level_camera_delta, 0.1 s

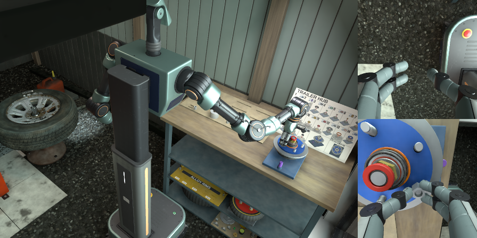R 628 1044 1168, -5 100 -7, -55 -8 -83, 9, tips 0 -14 145, 12 11 147, -12 12 146. L -307 1434 1442, -11 99 6, 73 12 -68, 30, tips 0 24 145, 12 -23 147, -12 -23 147. Base. Camera 2028, 4 62 79, 100 -6 0

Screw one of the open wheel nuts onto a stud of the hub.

R499498501500494500491t500501500i500500500m500499500 L500500500500500500501t500500500i500500500m500500500 B500500500
